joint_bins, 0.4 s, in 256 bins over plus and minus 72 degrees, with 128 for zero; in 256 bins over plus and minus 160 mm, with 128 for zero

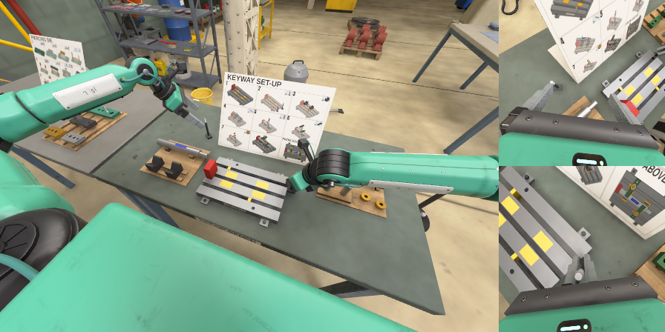R joints 91 28 -108 119 -118 54 46, 497 14 51, 26 38 -89, 82 -57 0, 10. L joints 86 81 -83 107 -76 62 -25, 572 409 179, 37 -42 -83, -74 -67 1, 110. Torso joints 637. Base. Camera 125 29 562, 59 23 -78, 36 -93 0

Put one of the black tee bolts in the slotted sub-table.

128 126 129 127 129 129 129 1 128 128 128 128 128 128 128 255 128 128 128 128
